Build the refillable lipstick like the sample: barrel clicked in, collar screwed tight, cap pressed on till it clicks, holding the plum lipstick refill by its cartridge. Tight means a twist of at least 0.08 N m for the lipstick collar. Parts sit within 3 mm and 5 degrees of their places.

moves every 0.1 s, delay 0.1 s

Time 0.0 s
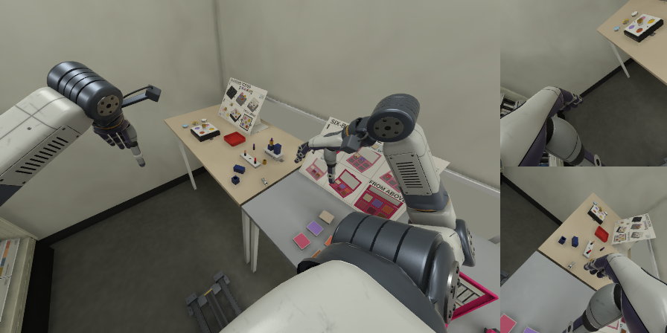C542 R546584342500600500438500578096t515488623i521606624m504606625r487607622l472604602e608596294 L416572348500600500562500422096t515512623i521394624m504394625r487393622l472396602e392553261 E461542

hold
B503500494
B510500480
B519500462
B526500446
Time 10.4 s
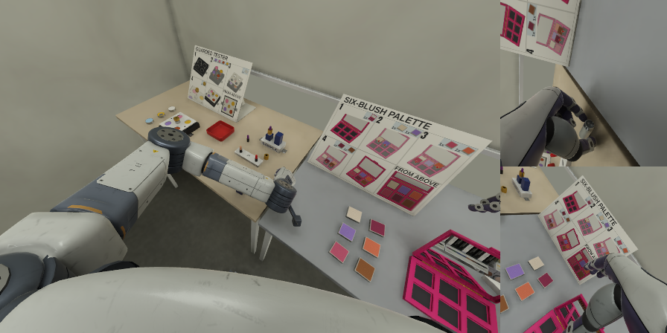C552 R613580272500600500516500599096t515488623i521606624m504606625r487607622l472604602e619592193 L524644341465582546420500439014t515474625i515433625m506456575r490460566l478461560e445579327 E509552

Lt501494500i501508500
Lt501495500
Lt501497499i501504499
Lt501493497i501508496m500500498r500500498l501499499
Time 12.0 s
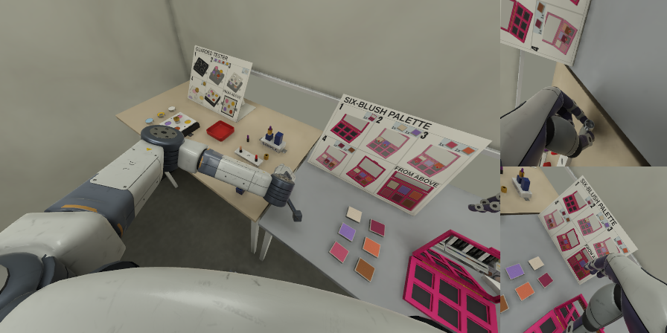C552 R613580272500600500516500599096t515488623i521606624m504606625r487607622l472604602e619592193 L523640341469587539422500438005t515467624i516439625m506456568r490459559l479460554e440577327 E509552

L483486500484497487500
L482488500485497487500
L482489500485497487500
L482491499485497487500t501494499m500500498r499499499l500499499
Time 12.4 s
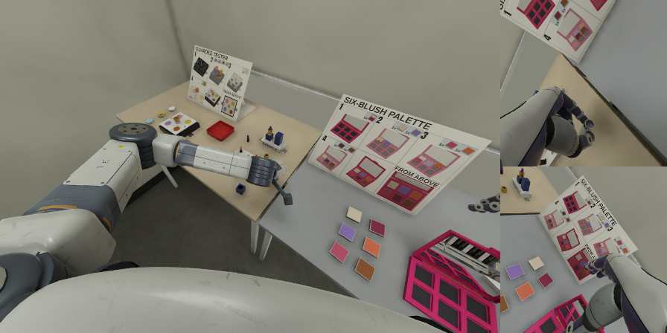C552 R613580272500600500516500599096t515488623i521606624m504606625r487607622l472604602e619592193 L519636340482596521424500435005t515467624i516439625m506456567r490459559l479460554e425574326 E509552

L481491500485497487500i501505499
L481492499485497486500m500500499
L480492500485497486500e463495484
L480493499485497486500t501494498i500507498e464494483
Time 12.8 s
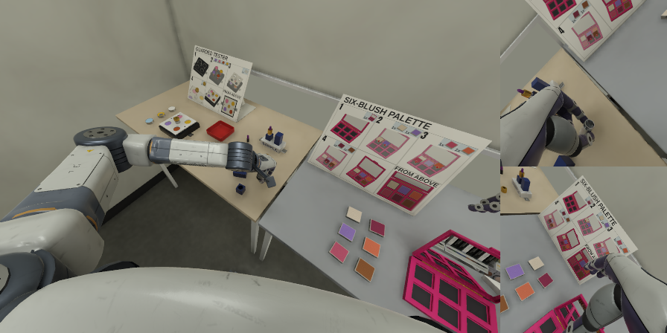C552 R613580272500600500516500599096t515488623i521606624m504606625r487607622l472604602e619592193 L511632339502600498427500432005t515467624i516438626m507456566r490458558l478459553e409574321 E509552

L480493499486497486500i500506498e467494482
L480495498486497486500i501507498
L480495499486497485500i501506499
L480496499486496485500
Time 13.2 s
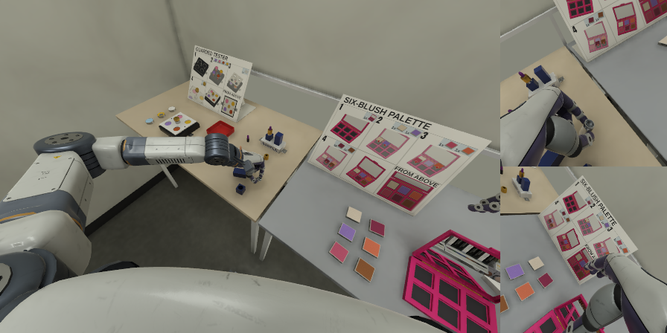C552 R613580272500600500516500599096t515488623i521606624m504606625r487607622l472604602e619593193 L504629338521596479430500429005t515467624i515438625m507456566r490458558l478459553e396572314 E509552

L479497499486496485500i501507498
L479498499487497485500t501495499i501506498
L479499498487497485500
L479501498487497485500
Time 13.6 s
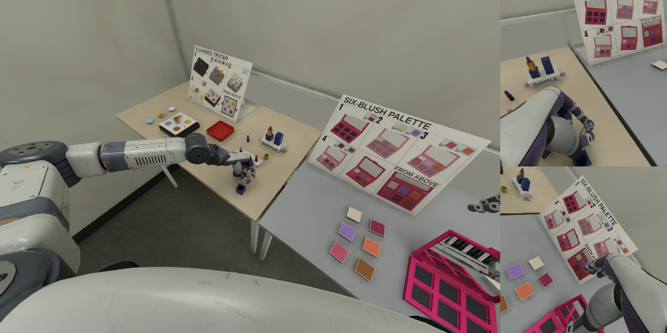C552 R613580272500600500516500599096t515488623i521606624m504606625r487607622l472604602e619593193 L498627337538586466433500426005t515467624i516438626m507456566r490458558l478459553e385571306 E509552

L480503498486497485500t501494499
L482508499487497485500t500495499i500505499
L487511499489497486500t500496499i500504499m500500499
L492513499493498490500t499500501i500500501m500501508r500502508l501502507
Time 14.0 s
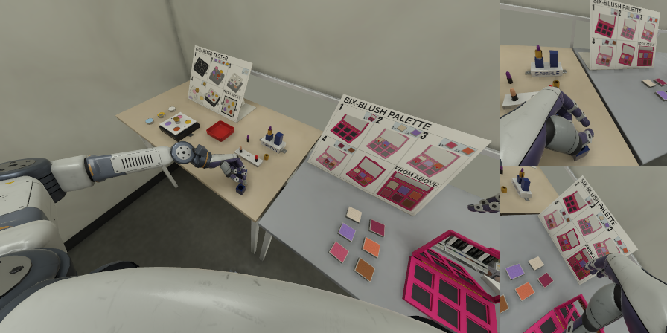C552 R613580272500600500516500599096t515488623i521606624m504606625r487607622l472604602e619593193 L490627336556569454436500423000t516462623i516444624m507456566r490458558l478459553e379576297 E509552

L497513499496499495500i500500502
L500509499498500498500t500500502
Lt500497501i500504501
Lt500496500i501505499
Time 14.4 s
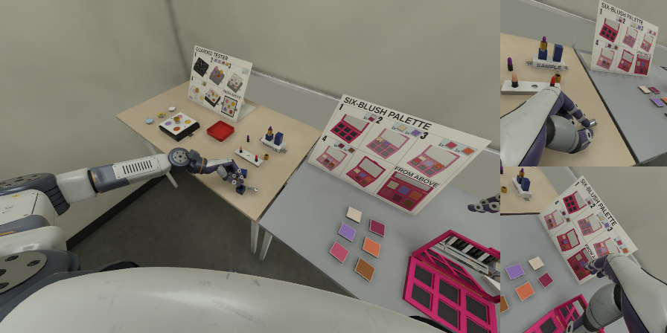C552 R613580272500600500516500599096t515488623i521606624m504606625r487607622l472604602e619593193 L488632336564557449438500421000t515462624i516444626m507457573r490460566l479461560e379582293 E509552

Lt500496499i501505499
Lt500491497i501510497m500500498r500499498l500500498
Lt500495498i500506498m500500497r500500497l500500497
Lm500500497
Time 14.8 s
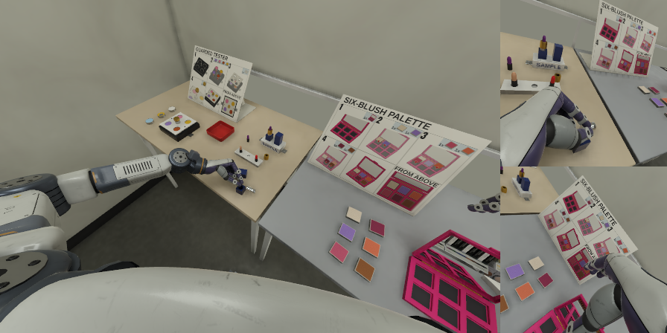C552 R613580272500600500516500599096t515488623i521606624m504606625r487607622l472604602e619593193 L488632336565557449438500421000t515459625i517448626m507457574r490460566l479461560e379583293 E509552

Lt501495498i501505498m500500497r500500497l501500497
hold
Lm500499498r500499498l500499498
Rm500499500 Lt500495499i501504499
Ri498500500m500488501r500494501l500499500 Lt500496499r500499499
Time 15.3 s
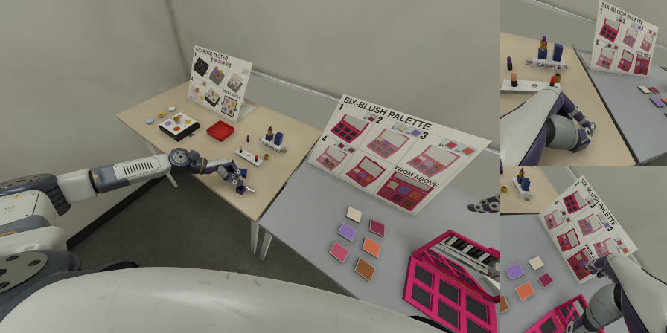C552 R613580272500600500516500599096t515488623i521606624m504606625r487607622l472604602e619593193 L488632336564557449438500421000t515459624i517448625m507456569r490460561l479460555e379583293 E509552

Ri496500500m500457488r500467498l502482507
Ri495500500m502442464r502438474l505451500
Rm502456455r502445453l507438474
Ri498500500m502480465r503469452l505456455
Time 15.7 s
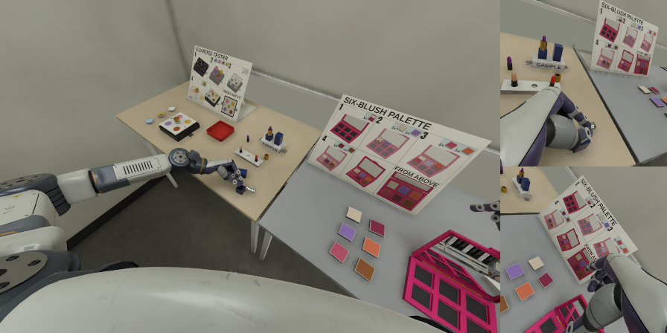C552 R613580272500600500516500599076t515488623i517605624m505553602r487556609l474569608e619593193 L488632336564557449438500421000t515459624i517448626m507456568r490459561l478460555e379583293 E509552

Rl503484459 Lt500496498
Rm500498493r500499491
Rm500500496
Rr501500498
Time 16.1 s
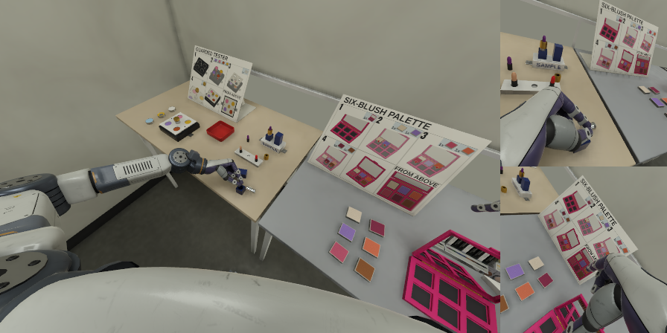C552 R613580272500600500516500599072t515488623i516605624m506543577r490539570l479539561e619593193 L488632336564557449438500421000t515459624i517448626m507456568r490459561l478460555e379583293 E509552

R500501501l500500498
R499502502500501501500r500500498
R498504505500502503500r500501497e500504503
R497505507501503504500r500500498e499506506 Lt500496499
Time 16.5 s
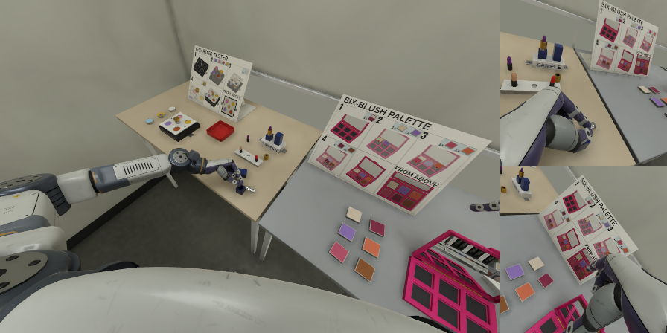C552 R613581272500600500517500599072t515488623i516605624m506544575r490539568l479539560e619593193 L488632336564557449438500421000t515459624i517448626m507456568r490459561l478460555e379583293 E509552

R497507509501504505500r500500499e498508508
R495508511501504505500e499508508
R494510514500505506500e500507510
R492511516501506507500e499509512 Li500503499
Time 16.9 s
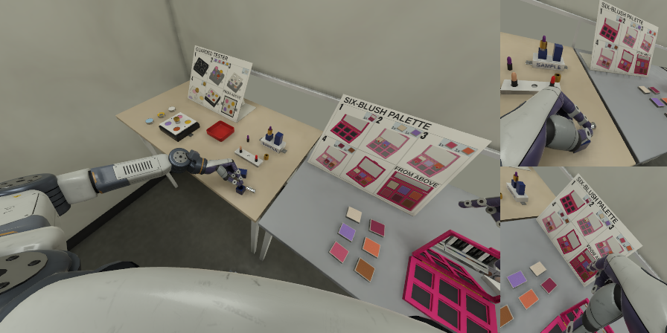C552 R611584276492600501522500598072t515488623i516606624m506544575r490540567l478539559e619595196 L488632336564557449438500421000t515460624i517448626m507456568r490459561l478460555e379582293 E509552

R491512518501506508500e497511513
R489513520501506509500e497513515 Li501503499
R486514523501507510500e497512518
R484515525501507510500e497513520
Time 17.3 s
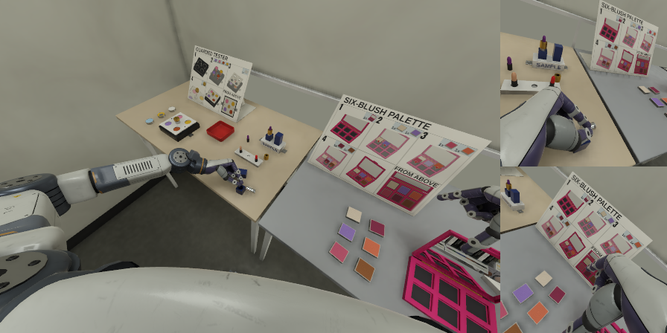C552 R607588282483599503529502596072t515488623i516606624m506544575r490540567l478539559e618599201 L488632336564557449438500421000t515459624i517448626m507456568r490459561l478460555e379583293 E509552

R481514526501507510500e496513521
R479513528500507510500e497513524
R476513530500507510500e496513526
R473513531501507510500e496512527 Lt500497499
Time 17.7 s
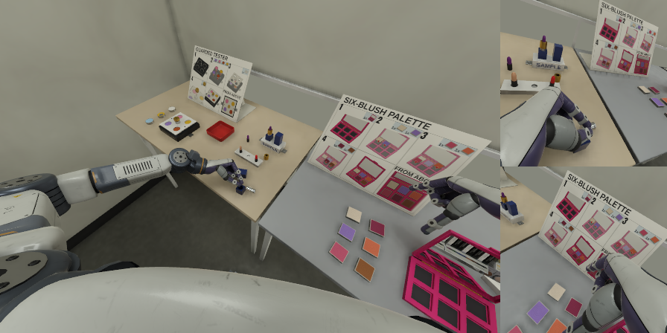C552 R599594294468595506538507592072t515488623i516606624m506544575r490540567l478539559e617604209 L488632336564557449438500421000t515459624i518448626m507456568r490459561l478460555e379583294 E509552

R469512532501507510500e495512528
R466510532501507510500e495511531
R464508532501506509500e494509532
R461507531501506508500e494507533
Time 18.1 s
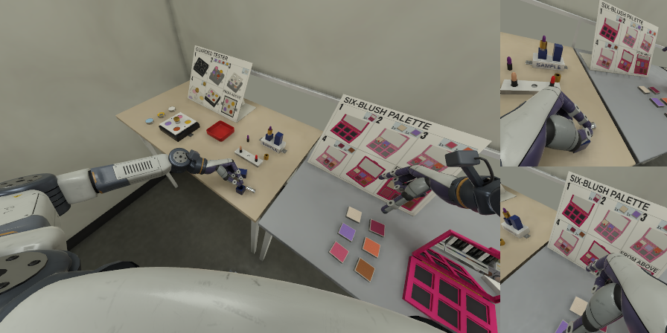C552 R586598307457590510545512588072t515488623i516606624m506544575r490540567l478539559e616608221 L488632336564557449438500421000t515460624i518448626m507456568r490459561l478460555e379582293 E509552

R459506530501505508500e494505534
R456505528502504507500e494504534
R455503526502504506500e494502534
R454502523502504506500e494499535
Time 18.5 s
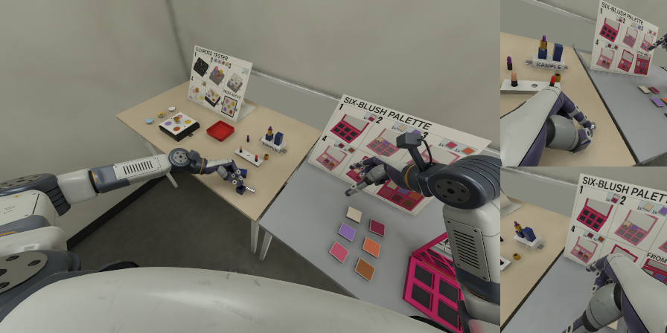C552 R569601319449585515550515585072t515488623i516606624m506544575r490540567l478539559e614611234 L488632336564557449438500421000t515460624i518448626m507456568r490459561l478460555e379583293 E509552

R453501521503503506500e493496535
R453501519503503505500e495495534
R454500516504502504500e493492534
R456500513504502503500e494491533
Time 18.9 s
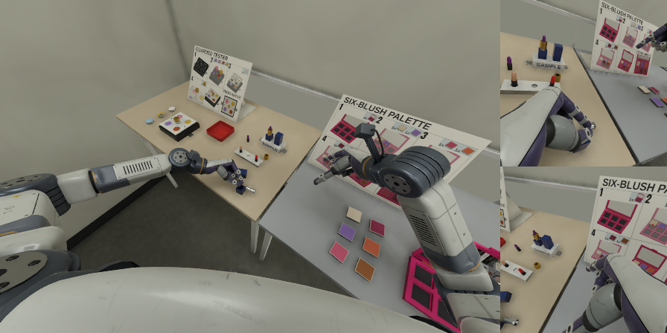C552 R551601328444580520553516584072t515488623i516606624m506544575r490540567l478539559e612610248 L488632336564557449438500421000t515460624i518448626m507456568r490459561l478460555e379583293 E509552

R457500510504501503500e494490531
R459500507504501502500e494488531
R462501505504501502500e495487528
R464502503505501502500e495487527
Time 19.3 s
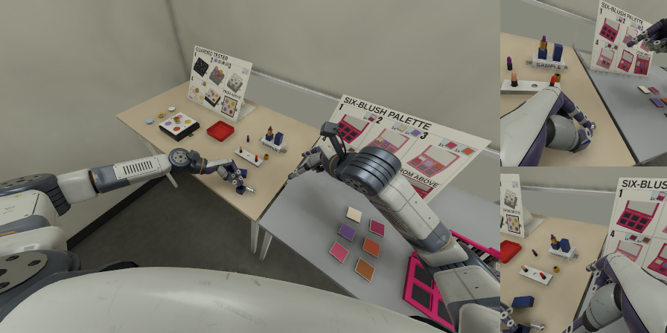C552 R536601332442578525553513583072t515488623i516606624m506544575r490540567l478539559e609606261 L488632336564557449438500421000t515460624i518448626m507456568r490459561l478460555e379583293 E509552

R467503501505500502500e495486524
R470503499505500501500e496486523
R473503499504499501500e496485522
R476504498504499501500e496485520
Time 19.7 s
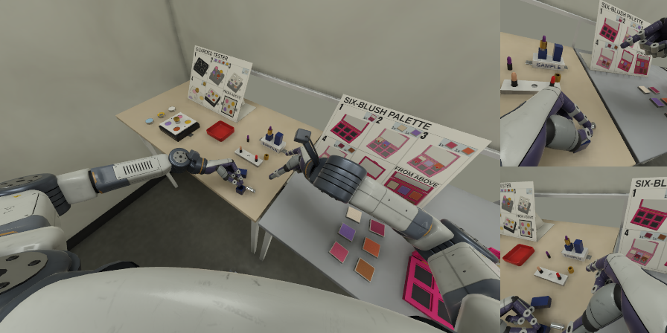C552 R521602333441574531554508584072t515488623i516606624m506544575r490540567l478539559e607600271 L488632336564557449438500421000t515460624i518448626m507456568r490459561l478460555e379583293 E509552

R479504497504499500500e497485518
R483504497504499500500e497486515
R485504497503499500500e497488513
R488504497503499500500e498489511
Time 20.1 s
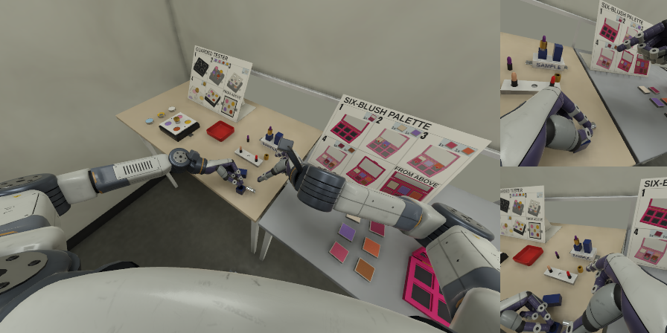C552 R513603332440573534553504585072t515488623i516606624m506544575r490540567l478539559e606595279 L488632336564557449438500421000t515460624i518448626m507456568r490459561l478460555e379583293 E509552

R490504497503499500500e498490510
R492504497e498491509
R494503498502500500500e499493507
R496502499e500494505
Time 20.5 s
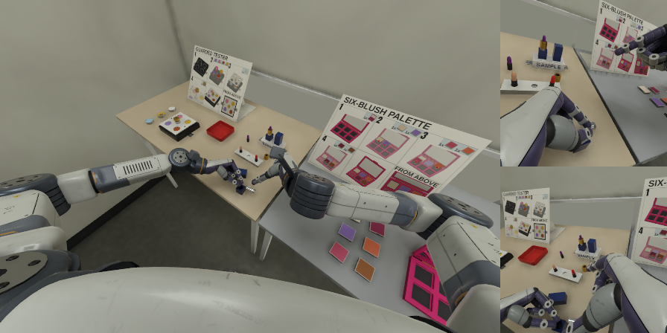C552 R509605331440571536552501585072t515488623i516606624m506544575r490540567l478539559e605591283 L488632336564557449438500421000t515460624i518448626m507456568r490459561l478460555e379583293 E509552

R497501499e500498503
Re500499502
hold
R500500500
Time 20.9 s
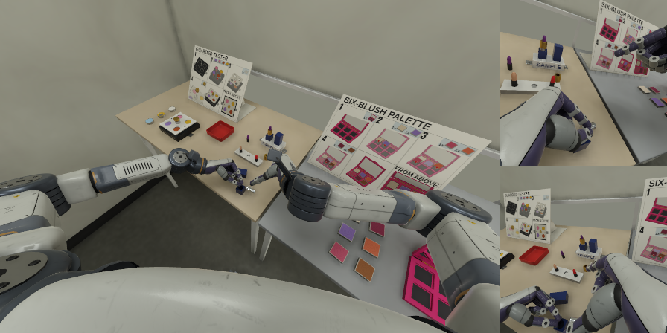C552 R508605330440571537552500585072t515488623i516606624m506544575r490540567l478539559e604590284 L488632336564557449438500421000t515460624i518448626m507456568r490459561l478460555e379583293 E509552

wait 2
R500504500t500511501i500489501 L489495505t500498499i500502499
R500508500 L478489509t500505499i499495500m500501502r500500502l500500502
R501513500t500514501i500487501 L465482515t500512500i498487501m500501505r500502503
R501516499t500512500i500487500 L459479516t500513500i498485500m500500505r500502503
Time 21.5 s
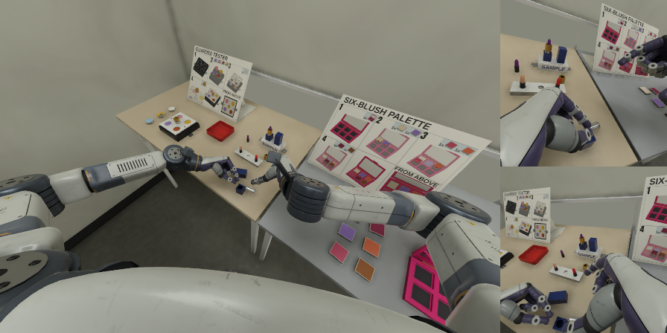C552 R508607330440571537552500585059t515496624i516596625m506544575r490540567l478539559e604590284 L484630337564557450438500421000t515460624i517447626m507456569r490459561l478460555e377581292 E509552

R502519499t500513500i500486500 L455477519i498490500r500501503l500500502
R502521498t500513500i500488500e505507491 L456477518
R503522498t500512500i500488500e506506490 L463481516t500501500
R504523498t500510500i500488500e506506489 L473486512r500499501l501500501
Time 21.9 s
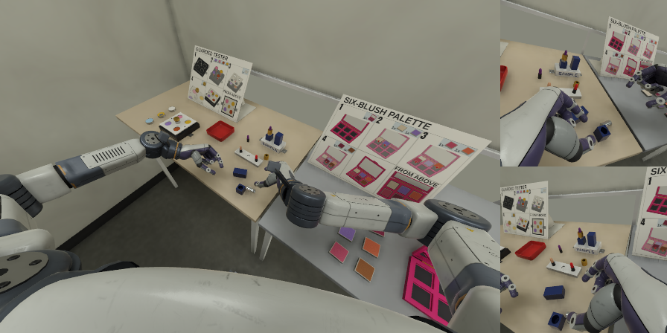C552 R509615330440571537552500585033t515513624i516579625m506544575r490540567l478539559e605593281 L465621345565557450439500421013t515473624i515434626m507456574r490461565l478460558e372576287 E509552

R504524498t500509500i500495500e506508488 L485492506
R504523498t500507500i499496500e505508489 Ll501501501
R503523498t500503499i500495499m500500499r500501499e503508490 Lt500499501
R502523499t501514496i502481495m500500497r500500497l501501498e502508491
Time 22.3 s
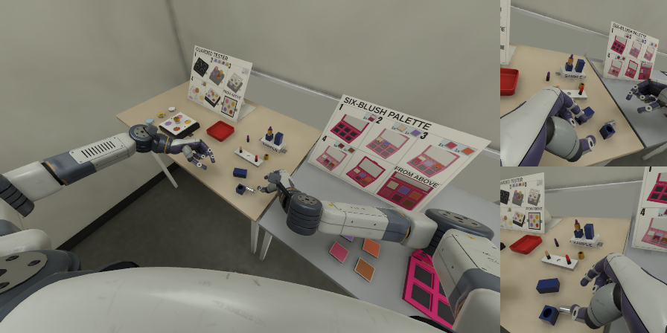C552 R510624329440571537552500585019t515524625i515571625m506544575r490540567l478539559e607596276 L460618348565557450438500421013t515473624i515434626m507456574r490460566l479460559e371573286 E509552

R500522500t500505499i500495499m500500499r500500499l501500500e500508493 Lt500499500
R498521501t501514497i501489497m500500498r500500498l500501499e498508495
R496517502t499494502i498510503m500500502r500500501l500500502e496507497
R495514503i499508502l500500501e495506499
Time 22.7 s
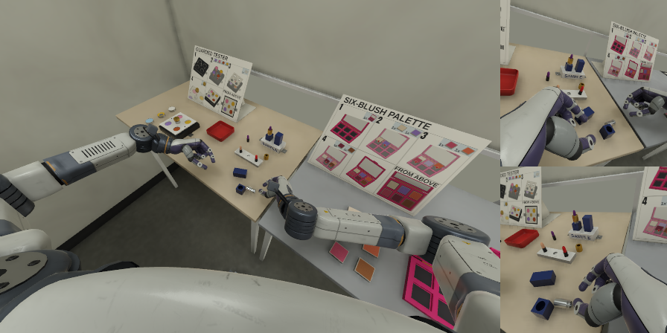C552 R510633329440571537552500585002t516534622i516558623m506544572r490540565l479539558e607599273 L460618347564557449438500421012t515472624i515434626m507456574r490460566l479461559e371573286 E509552

R495510503e495505501
R495508502t500496501
hold
hold
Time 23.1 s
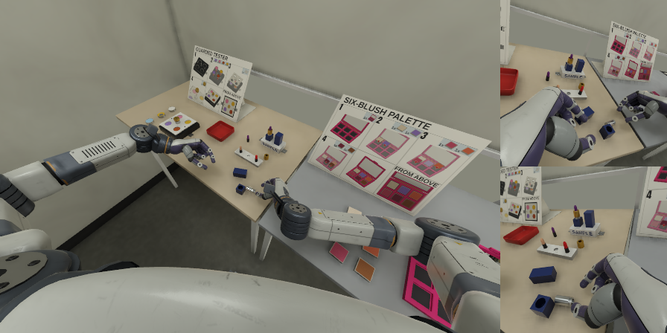C552 R508636330440571537552500585015t515526624i515568625m506544575r490540566l479539559e605601273 L460618347564557449438500421012t515472624i515434626m507456574r490460566l479461559e371573286 E509552

hold
R495505504500496501500
R490511507501493501500
R486516509501494501500
R485517508500497500500
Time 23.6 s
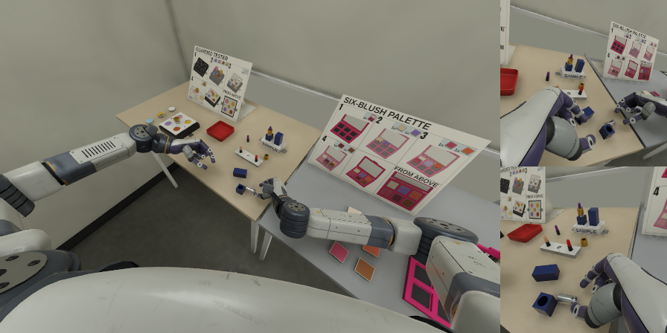C552 R506638332438570534548500588016t515525625i515568625m506544575r490540566l479539559e604602274 L460618348564557449438500421012t515472624i515434626m507456574r490460566l479461559e371573286 E509552

R487515507
R489511505e489504506
R495506503
hold
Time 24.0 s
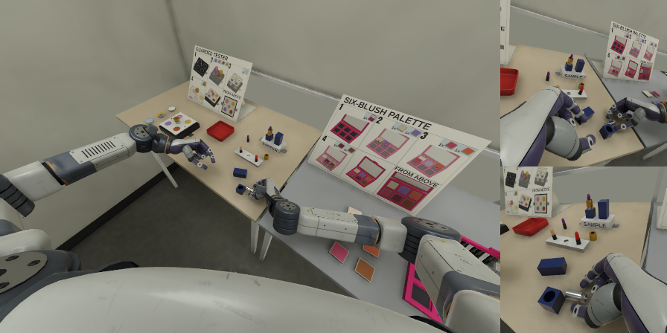C552 R501644334437570532546500589016t515525625i515568625m506544575r490540566l479539559e600604275 L460618347564557449438500421012t515472624i515434626m507456574r490460566l479461559e371573286 E509552

hold
R500500500t499507500i500496500
hold
Rt499507500i500496500
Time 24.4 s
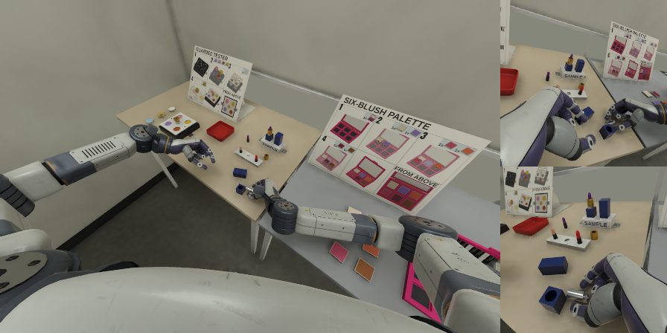C552 R500645335437570532546500589015t516526625i515567625m506544575r490540566l479539559e599604276 L460618347564557449438500421012t515472624i515434626m507456574r490460566l479461559e371573286 E509552

Rt499506499i500496500
Rt499505499i500496500
Rt499505500i500495500
Rt500503499i500497499m500500499
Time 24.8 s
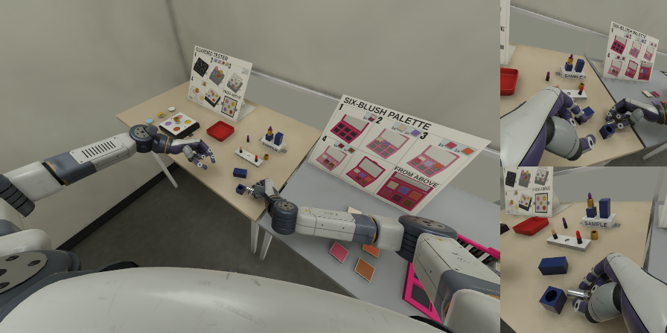C552 R500645335437570533546500589005t516533624i515563626m506544574r490540566l479539559e599604276 L460618347564557449438500421012t515472624i515434626m507456574r490460566l479461559e371573286 E509552

Rt500507497i501493497m500500497r500501498l500500498
Rt501512496i502489496r500500497
Rm500500497l501500497
Rt500507498i501494498m500500497r500500497
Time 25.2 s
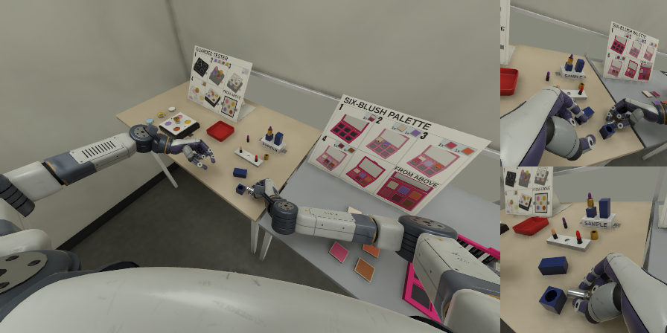C552 R500645335437570533546500589004t516534624i516562625m506544572r490540563l479539558e599604276 L460618347564557449438500421012t515472624i515434626m507456574r490460566l479461559e371573286 E509552

Rt500504499i500496499m500500497r500500497l501501498
Rm500500497r500500497l500500498
Rm500500497r500501498l500500498
Rm500500497l500501498
hold
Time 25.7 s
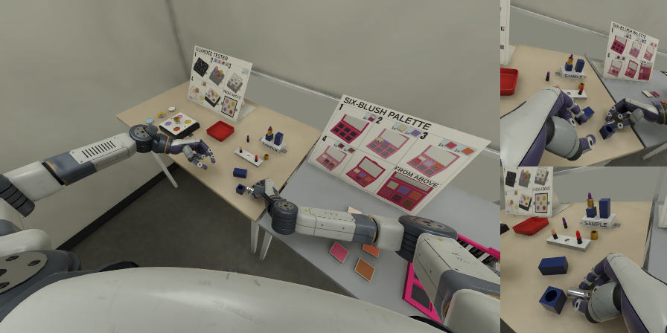C552 R500645335437570533546500589005t516534624i515563625m506544567r491541560l479539554e599604276 L460618347564557449438500421012t515472624i515434626m507456574r490460566l479461559e371573286 E509552

R500493500r499501499
R499481500
R498468501500499499500e502487512
R497462501498496496500e501480519
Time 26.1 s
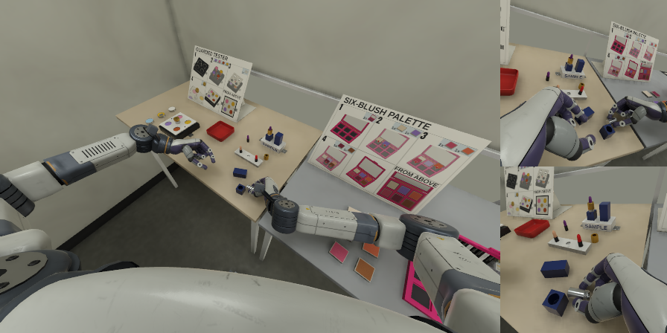C552 R500640335437570533546500589005t515533624i515562625m506544566r490541559l479541553e599604277 L460618347564557449438500421012t515472624i515434626m507456574r490460566l479461559e371573286 E509552

R496465501496494492500e499475524
R495473502495491487500t500505499i501494499
R495479502494489485500i501495499
R495481502494488484500
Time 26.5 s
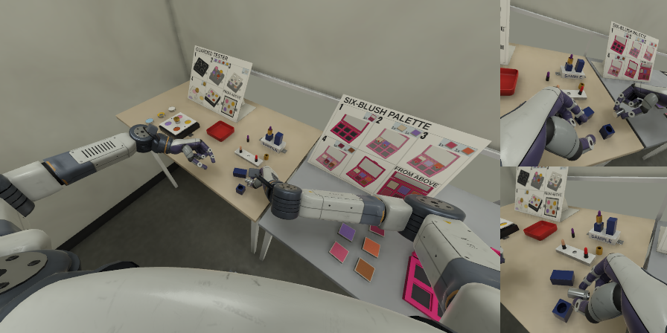C552 R499628335444579523538499593005t515533624i515562625m506544566r490541559l479541553e599595285 L460618347564557449438500421012t515472624i515434626m507456574r490460566l479461559e371573286 E509552

R496481502494489484500
R495482501495489483500t501506498e486469525
R495482501496489483500t501505498e485469524
R494482501497489483500e483470522
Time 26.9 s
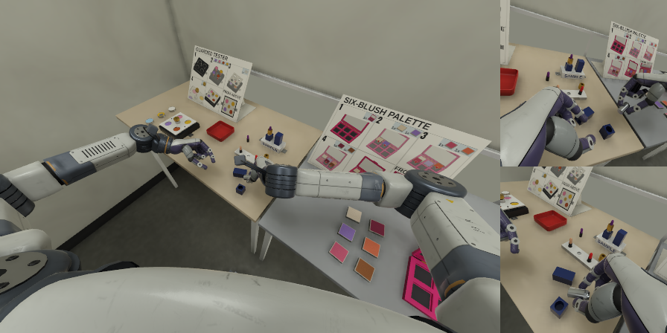C552 R498622335458590511525500597005t515533624i516562625m506544566r490541559l479541553e595584295 L460618347564557449438500421012t515472624i515434626m507456574r490460566l479461559e371573286 E509552

R493482501497489483500e481473520
R493482501498489483500e479471519
R492484500498489483500
R491484500499489483500
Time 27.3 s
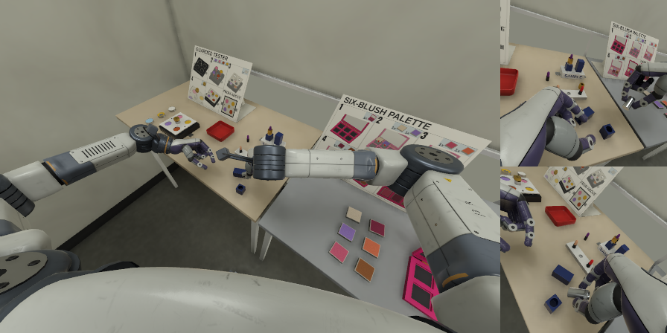C552 R496615335481598502508500600005t515533624i516562625m506544566r490541559l479541553e588572303 L460618347564557449438500421012t515472624i515434626m507456574r490460566l479461559e371573286 E509552

R489486500500489483500
R487491500501489483500
R486499500501489483500
R487508500502489483500
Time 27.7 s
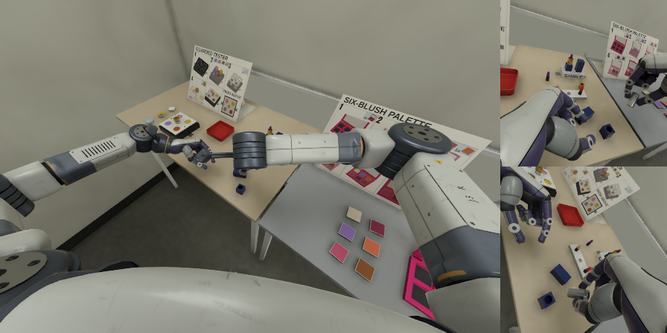C552 R493610335504600501493500600005t515533624i516562625m506544566r490541559l479541553e578563309 L460618347564557449438500421012t515472624i515434626m507456574r490460566l479461559e371573286 E509552

R490513499502489483500
R492516499503488483500
R493517499504489483500e474493504
R494517499505489484500e476497503
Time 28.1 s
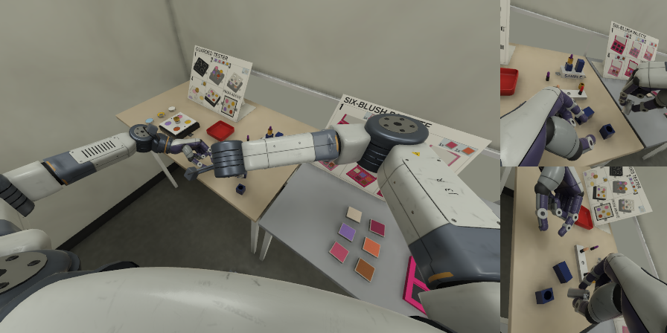C552 R490614335524597505479500598005t515533624i516562625m506544566r490541559l479541553e567560312 L460618347564557449438500421012t515472624i515434626m507456574r490460566l479461559e371573286 E509552

R494518498505489484500e477507501
R495518498505489484500e482515500
R496518498506489484500e481520498
R497519498507489485500e483521497
